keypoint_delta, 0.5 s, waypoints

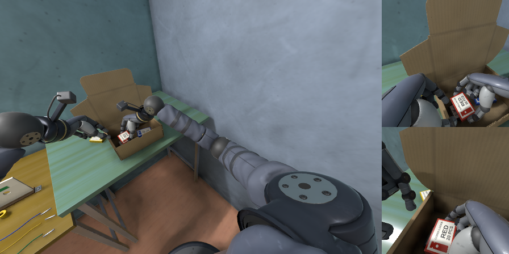R -290 400 405, -39 85 -36, -68 0 73, 42, tips 15 9 124, 15 87 126, 6 45 63, -10 43 56, -22 42 51. L -317 324 345, 43 84 33, 60 0 -80, 15, tips 15 -26 125, 15 -68 126, 6 -43 74, -10 -40 66, -21 -39 59. Base. Camera 445, 0 65 76, 100 0 0

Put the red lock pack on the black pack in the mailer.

R500512500496500504503499497t500499500i500501500m500500500r500500500l500500500 L500500500497500504503500496t500500500i500500500m500500499r500500500l501500500 B500500500
